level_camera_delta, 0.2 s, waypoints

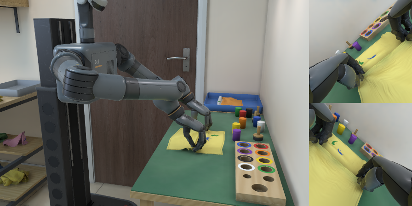R 148 444 1009, 4 100 -1, 98 -4 -19, 0, tips 17 46 120, 24 56 125, 6 56 124, -13 51 121. L 201 444 1186, 3 100 -1, -94 4 35, 0, tips 16 -47 119, 25 -58 124, 6 -58 123, -13 -56 121. Base. Camera 1220, 0 26 97, 100 1 0

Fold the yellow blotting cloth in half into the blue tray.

R500502500500500500501t506530482i498476489m500489495r500500500 L500500500500500500500t506472484i498522490m500510496r500501500 B500500501
